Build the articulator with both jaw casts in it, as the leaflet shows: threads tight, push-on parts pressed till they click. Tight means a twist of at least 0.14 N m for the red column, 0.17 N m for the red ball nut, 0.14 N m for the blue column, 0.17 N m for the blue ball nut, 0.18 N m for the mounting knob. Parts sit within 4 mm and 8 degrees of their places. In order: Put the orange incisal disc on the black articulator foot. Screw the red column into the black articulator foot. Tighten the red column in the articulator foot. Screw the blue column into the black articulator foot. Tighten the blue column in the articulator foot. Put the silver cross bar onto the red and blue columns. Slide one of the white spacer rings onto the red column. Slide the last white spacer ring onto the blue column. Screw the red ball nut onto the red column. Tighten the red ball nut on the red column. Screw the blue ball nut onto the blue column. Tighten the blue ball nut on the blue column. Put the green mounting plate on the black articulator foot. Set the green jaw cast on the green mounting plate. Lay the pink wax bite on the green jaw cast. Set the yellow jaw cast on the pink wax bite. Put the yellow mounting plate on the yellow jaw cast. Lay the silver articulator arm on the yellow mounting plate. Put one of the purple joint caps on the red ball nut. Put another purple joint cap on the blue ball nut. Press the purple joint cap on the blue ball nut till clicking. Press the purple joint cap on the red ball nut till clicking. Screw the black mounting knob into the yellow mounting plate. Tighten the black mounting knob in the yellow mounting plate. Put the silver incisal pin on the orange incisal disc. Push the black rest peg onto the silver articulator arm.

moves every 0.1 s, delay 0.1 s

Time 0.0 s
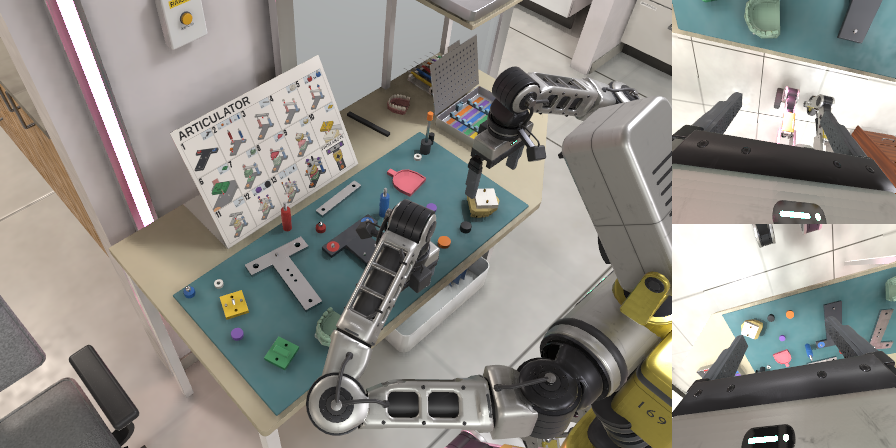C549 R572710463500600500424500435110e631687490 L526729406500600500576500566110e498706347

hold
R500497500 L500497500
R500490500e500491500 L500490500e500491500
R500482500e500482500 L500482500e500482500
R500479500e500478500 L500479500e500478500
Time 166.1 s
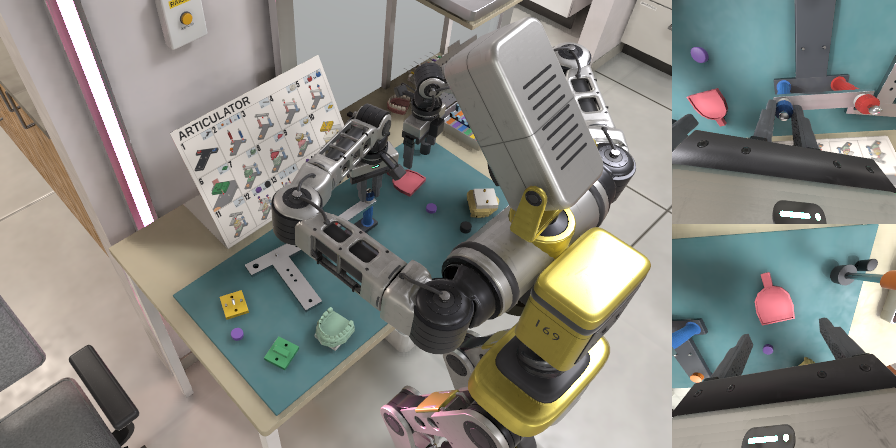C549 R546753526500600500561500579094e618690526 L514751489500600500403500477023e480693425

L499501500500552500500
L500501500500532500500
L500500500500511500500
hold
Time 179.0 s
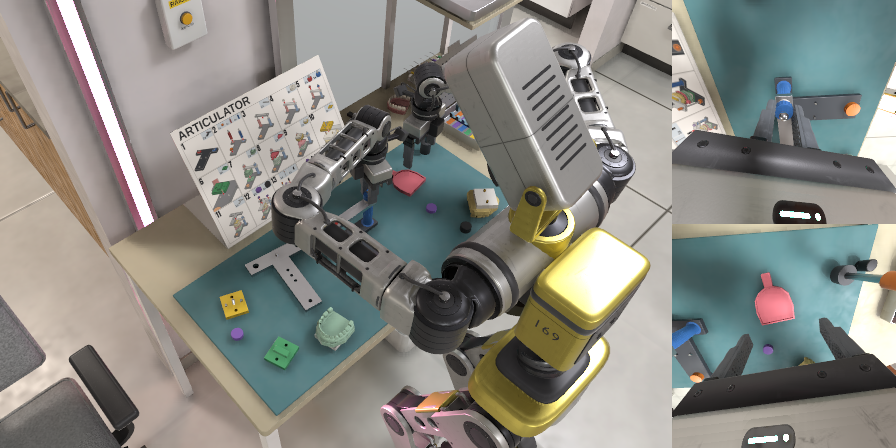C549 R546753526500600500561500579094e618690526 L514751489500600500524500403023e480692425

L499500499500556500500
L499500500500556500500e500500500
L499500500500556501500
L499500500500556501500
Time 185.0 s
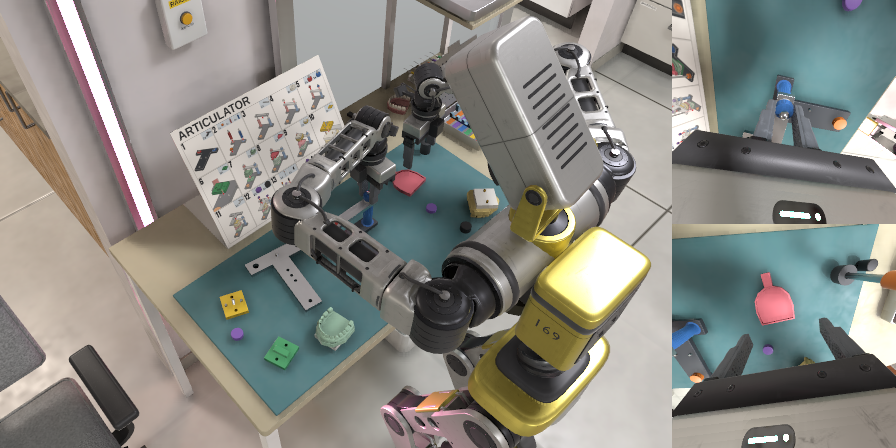C549 R546753526500600500561500579094e618690526 L514751489500600500550500414023e480692425

L501500500500556500500
L500500500500555500500e500500500
L500500500500555500500
L501500499500556500500
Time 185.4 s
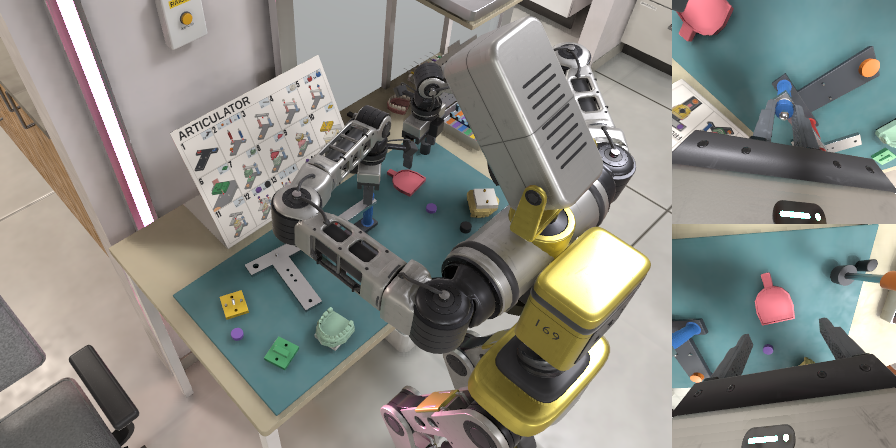C549 R546753526500600500561500579094e618690526 L514751489500600500471500404024e480693425

L500500499500555500500e500500500
L500500499499553500500
L500500499499541500500
L499500500500528500500
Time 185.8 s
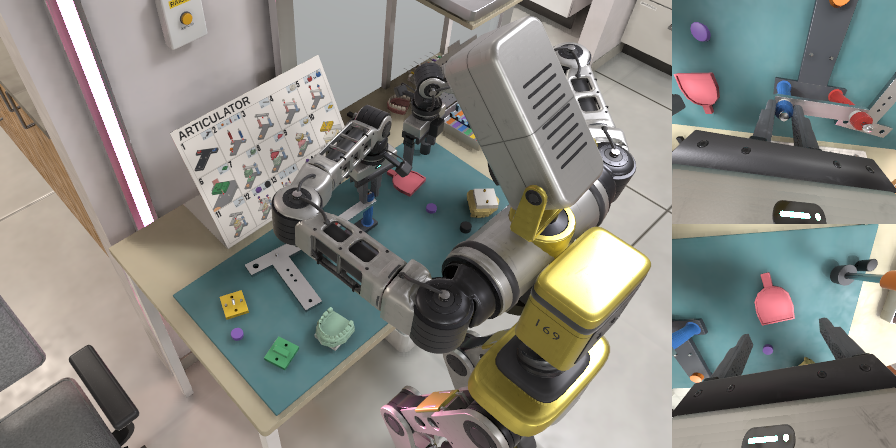C549 R546753526500600500561500579094e618690526 L514751489500600500412500453023e480693425

L499500500500519500500
L499500500500513500500
L500500499500507500500
hold
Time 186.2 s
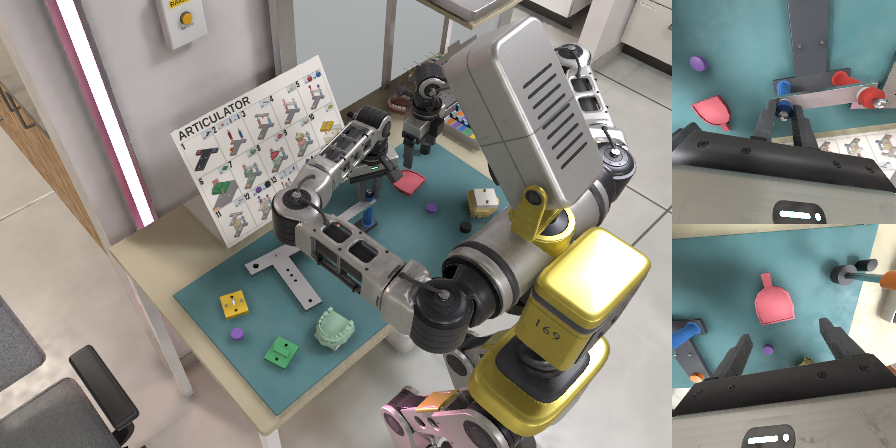C549 R546753526500600500561500579094e618690526 L514751489500600500405500467023e480693425

hold
L499500499500507500500
Re500501500 L499500499500513500500e500496500
L499500500500514500500
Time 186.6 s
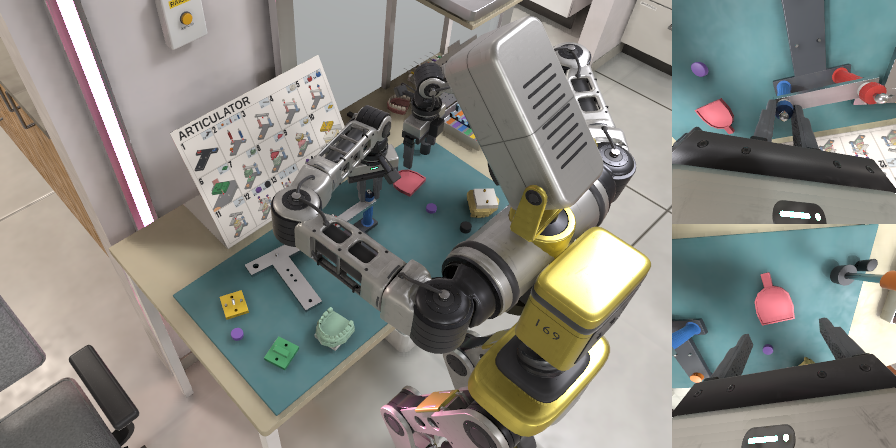C549 R546753526500600500561500579094e618690526 L514751489500600500403500477022e480693425

L499500500500512501500
L499500500500508501500
hold
hold
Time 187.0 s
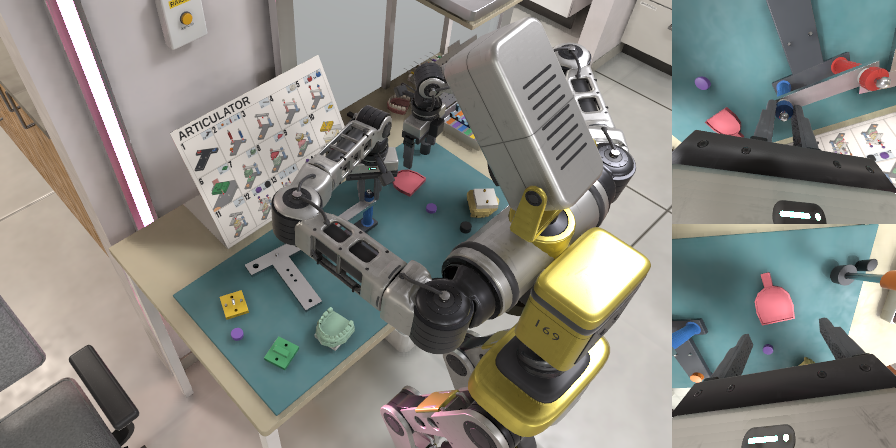C549 R546753526500600500561500579094e618690526 L514751489500600500401500488022e480693425

L499500500500507500500
L499500500500513500500
L500500500500514500500
L500500500500512500500
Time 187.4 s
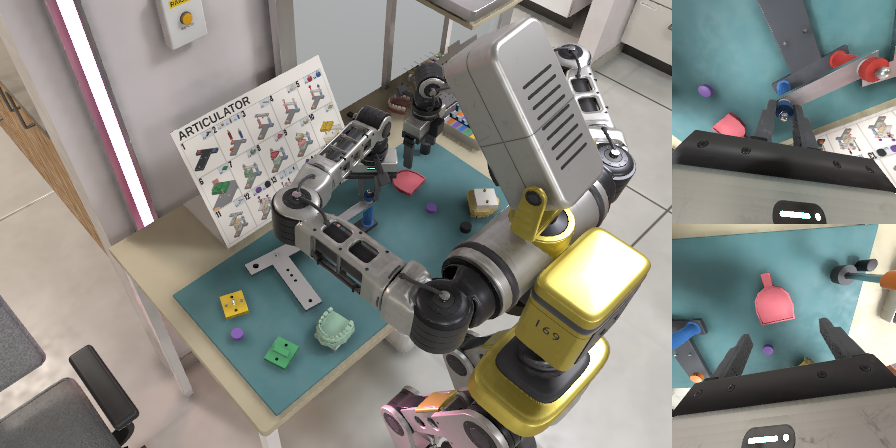C549 R546753526500600500561500579094e618690526 L514751489500600500400500502023e480693425

L500500500500508500500
hold
hold
L499500500500501500511
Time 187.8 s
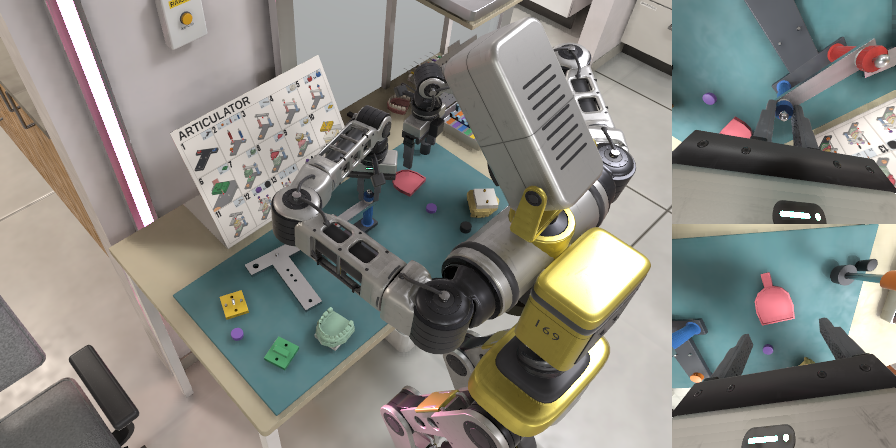C549 R546753526500600500561500579094e618690526 L514751489500600500400500509023e480693425

hold
hold
hold
L501498500
L501490499
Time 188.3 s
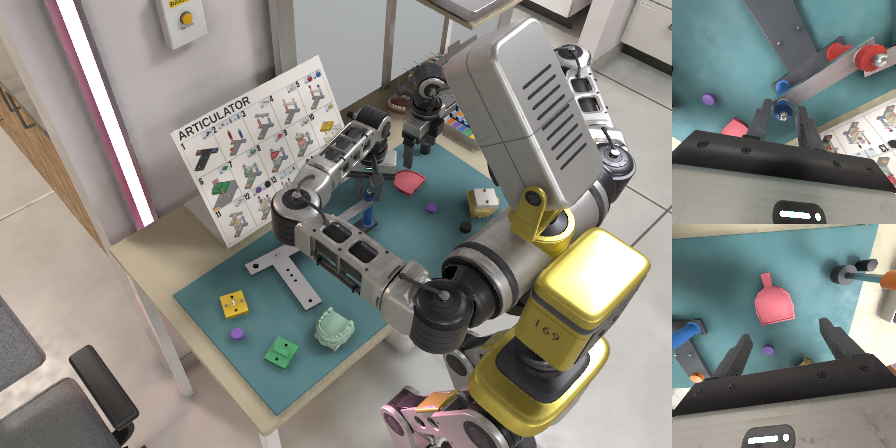C549 R546753526500600500561500579094e618690526 L514751489500600500400500509034e480693425

L500481499500499500500
L497477496500498500500
L495477490500496500540
L491484483500493500500
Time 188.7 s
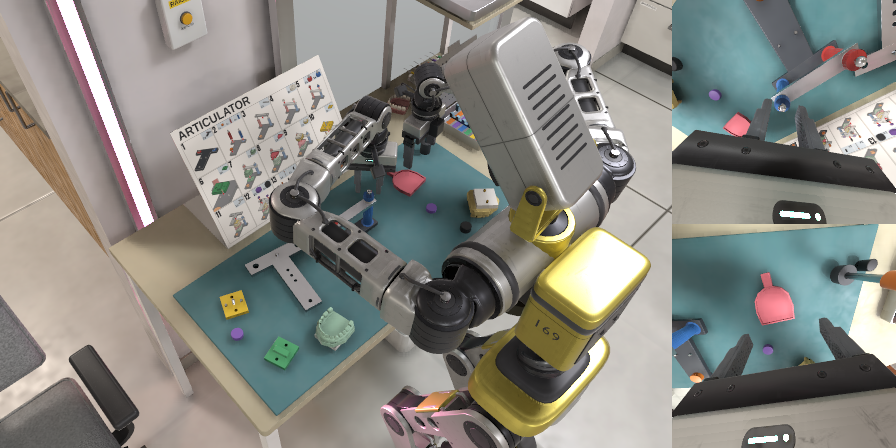C549 R546753526500600500561500579094e618690526 L513742487500600501400500506048e478689423

L487492476499490500500e484492477
L482498467499487500500
L477500459500484500500
L475505453500482500500
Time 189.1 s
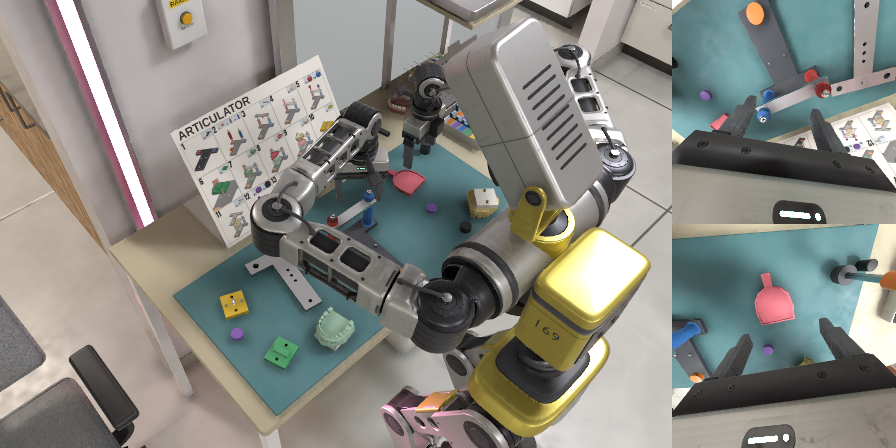C549 R546753526500600500561500579094e618690526 L504740470500600501401500484074e470687410

L475509452499481500500
L475514453499481500500e484505450
L475518453500481500500e488505447
L475519454500482500500
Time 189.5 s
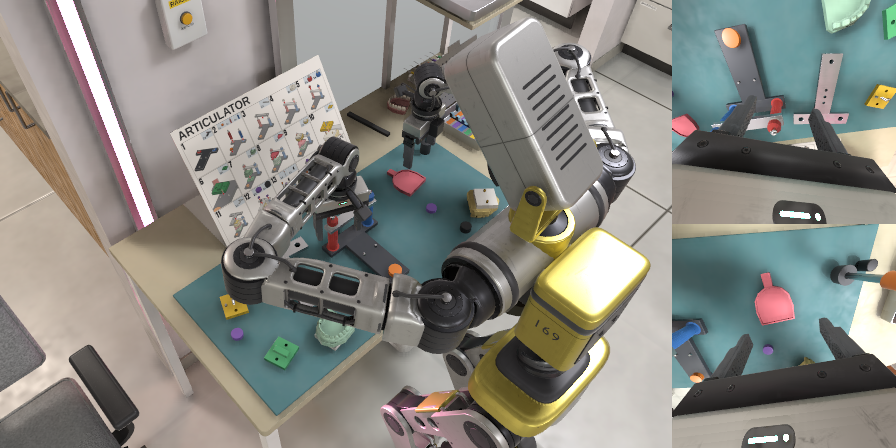C549 R546753526500600500561500579094e618690526 L495746452500600501409500459074e463689387

L475520454499482500500
L475521454499482500500
L476521454500482500500
L476521455500482500500
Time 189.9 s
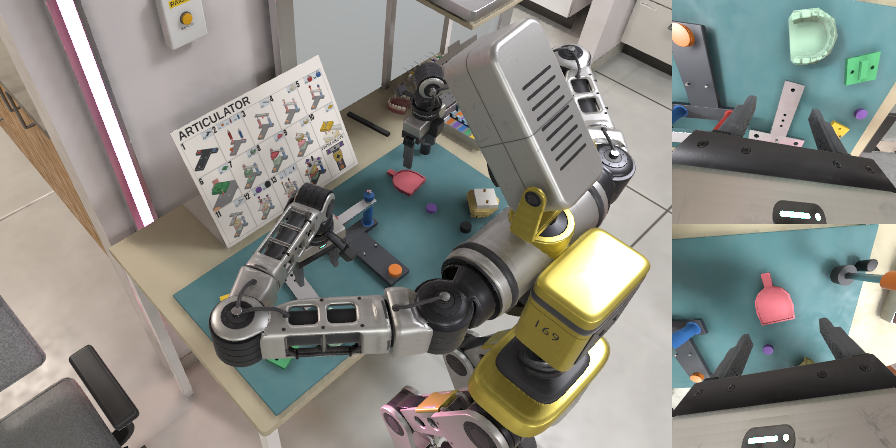C549 R546753526500600500561500579094e618690526 L484755432500600501423500436074e463694362

L475520455499482500500
L476520455499482500500
L477520457500483500500
L481517464500486500500
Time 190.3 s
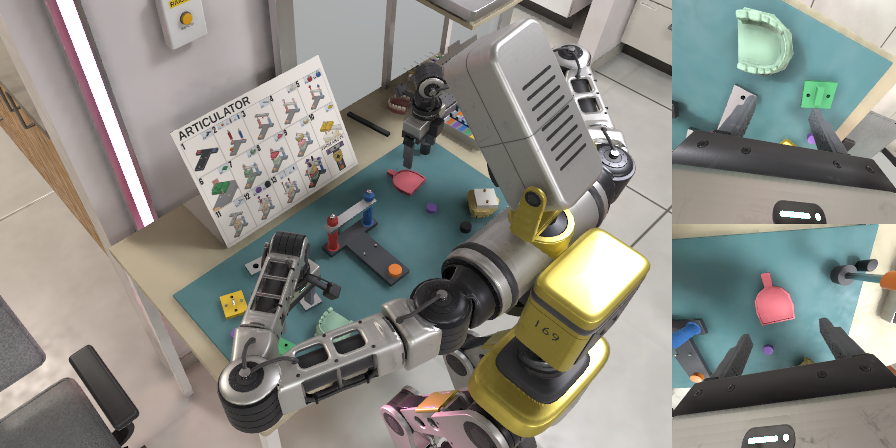C549 R546753526500600500561500579094e618690526 L474764412500600500443500418074e471696341

L485513473500489500500
L490508483500493500500
L494504490
L498502496499499500500
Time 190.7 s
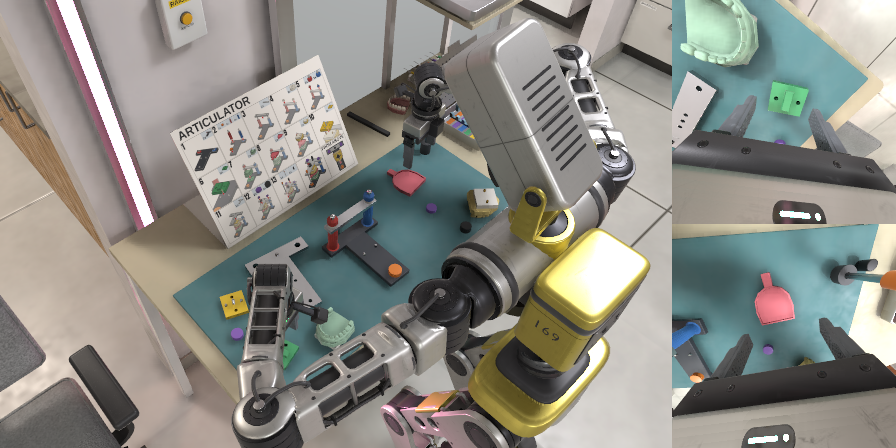C549 R546753526500600500561500579094e618690526 L469768403500600500453500412074e476696333

hold
hold
hold
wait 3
L500506500
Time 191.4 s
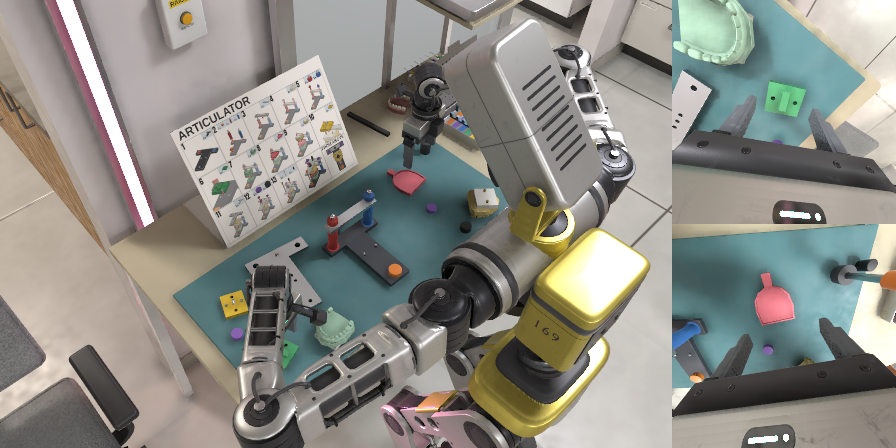C549 R546753526500600500561500579094e618690526 L469768403500600500453500412074e475696333

L499513500
L499517500
L500517500
L500512500501500501500
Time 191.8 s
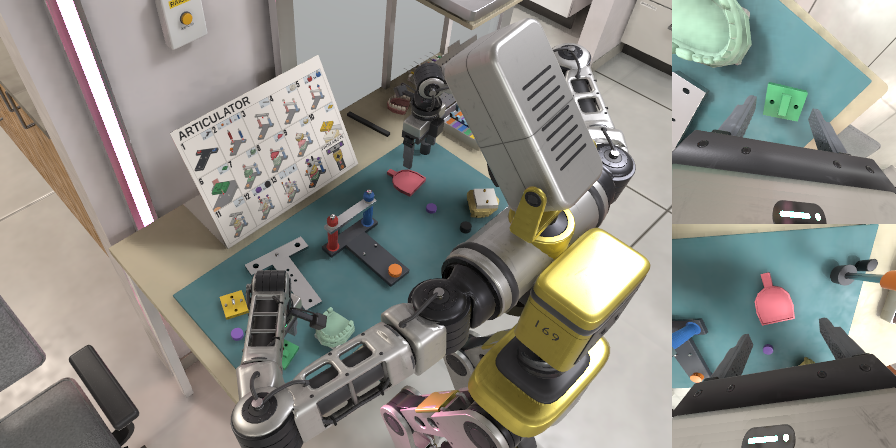C549 R546753526500600500561500579094e618690526 L469773403500600500453500412074e474697335

L500507500
L500503500500500500500
L500501500
hold
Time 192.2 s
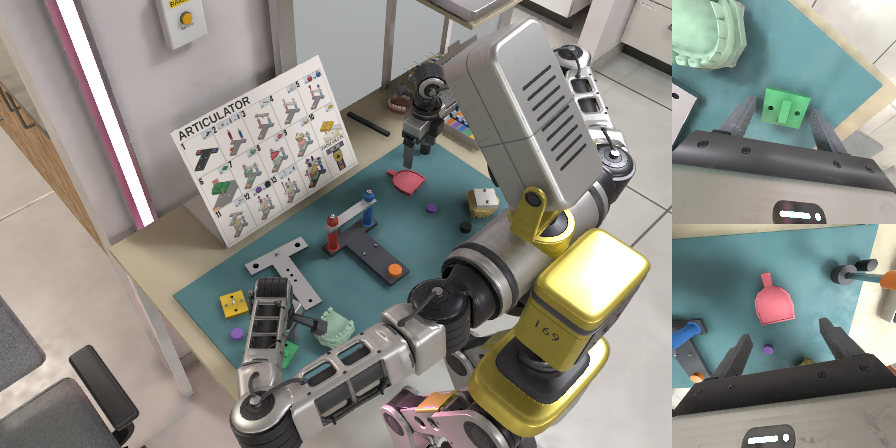C549 R546753526500600500561500579094e618690526 L469776403500600500453500412074e474698335

L500500500500500500460
L500500500500500500460
L500500500500500500460
L500500500500500500490
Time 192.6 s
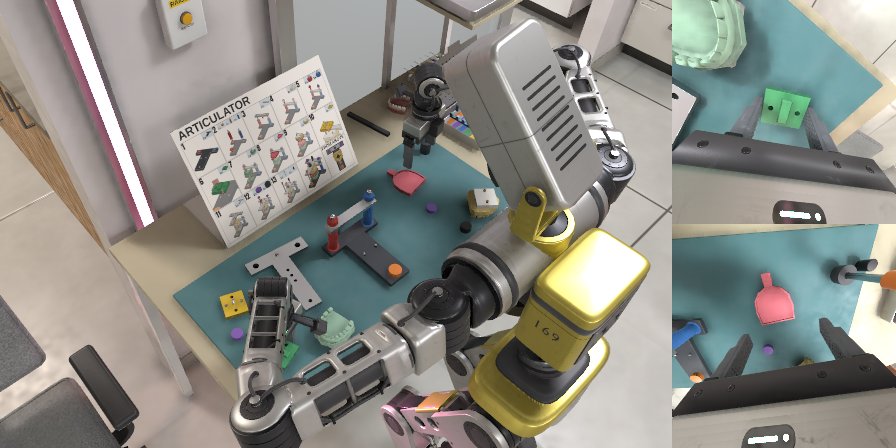C549 R546753526500600500561500579094e618690526 L469776403500600500453500412055e474698335

L500500500500500500490
L500500500500500500490
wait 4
L501491501
L502481502
L505476506500501500500
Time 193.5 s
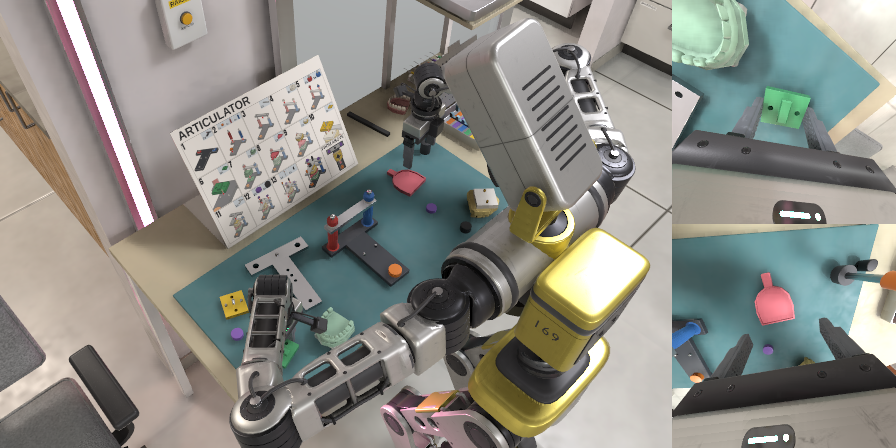C549 R546753526500600500561500579094e618690526 L469771404499600500453500412055e475697334

L508476512500502500500
L512479518500503500500
L516483522500503500500e488496519
L519488525500504500500e485495526
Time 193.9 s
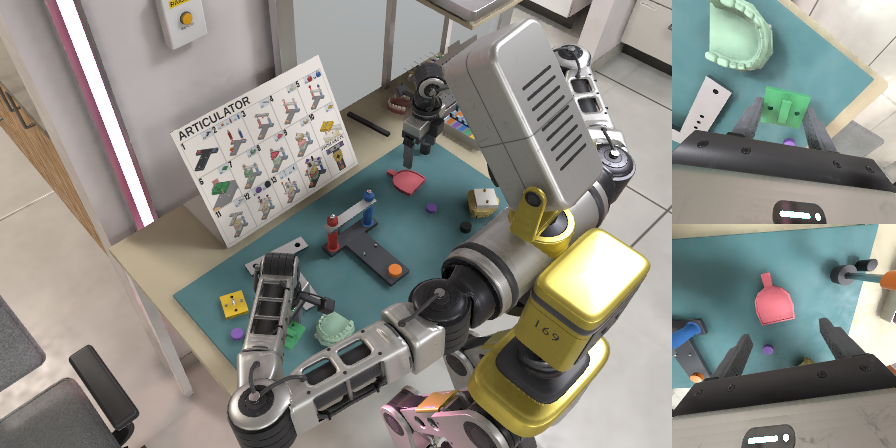C549 R546753526500600500561500579094e618690526 L474763411499600500450500413055e472696339

L520493527500504500500e485497530
L520496528500504499500e487503533
L522498529500505499500e487502536
L525500534500505500500
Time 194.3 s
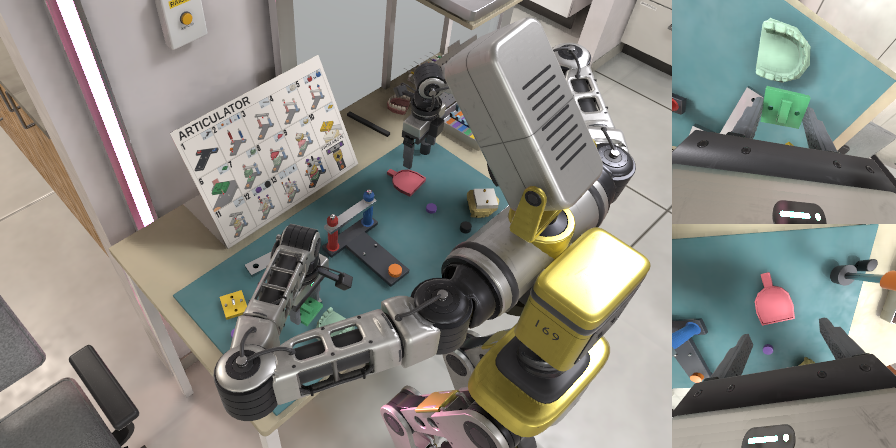C549 R546753526500600500561500579094e618690526 L483761423500600500444500417055e465696354

L528500540500506500500
L531500542500506500500
L532501543501507500500
L532501543501507500500
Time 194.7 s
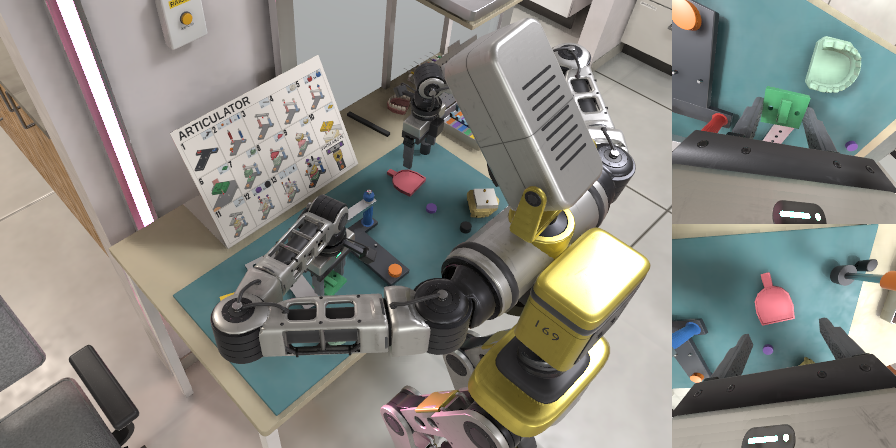C549 R546753526500600500561500579094e618690526 L496761441499600500437499423055e462697379

L531501542501506500500e508502556
L529501539501506500500e511501550
L525501534500505500500e512502542
L518501524500504499500e510501529
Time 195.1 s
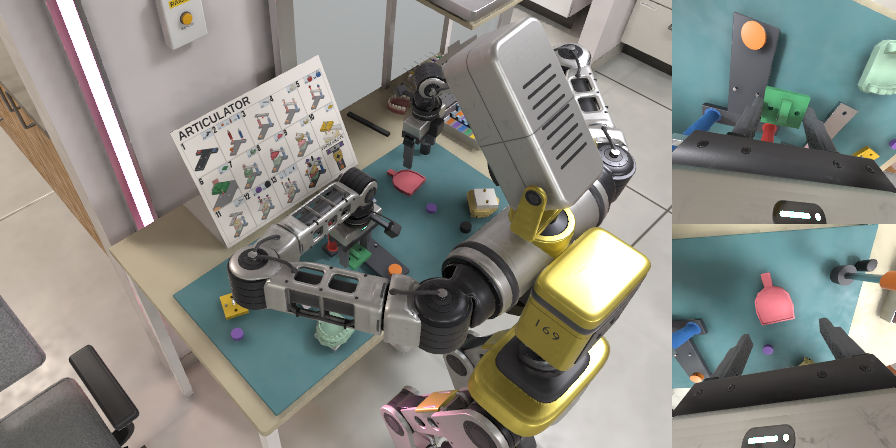C549 R546753526500600500561500579094e618690526 L509762458499600500430499428055e466698401

L512500516
L508500512501502500500
L508501510
L507502510500501500500
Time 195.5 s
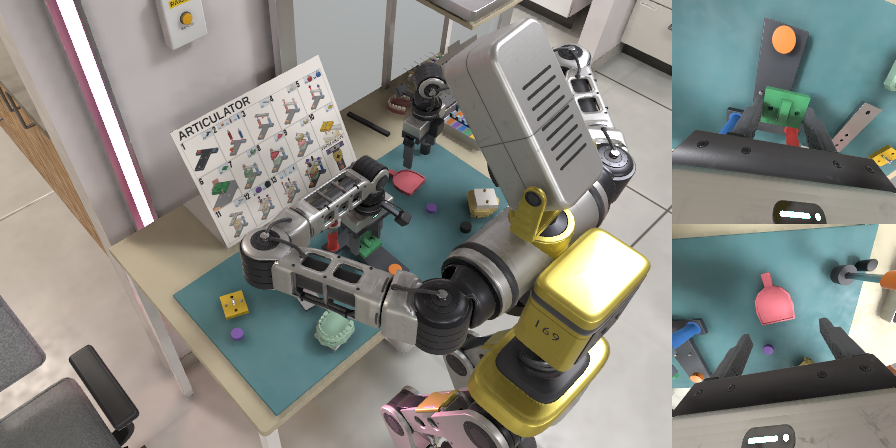C549 R546753526500600500561500579094e618690526 L513762464500600500428500431055e469699408

L506503509500501500500
L505504506
L503505504501501500500
hold
